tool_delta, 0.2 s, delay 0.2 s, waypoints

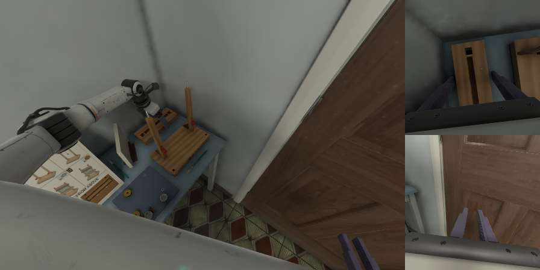R 414 520 23, 25 29 92, 97 0 -26, 26. L -229 607 554, 15 97 21, 81 0 -58, 104. Base. Head 14 53. Camera 1353, 0 80 61, 100 0 0

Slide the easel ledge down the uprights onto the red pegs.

R500500499500500500500 L500500500500500500460 B500500500 E499500
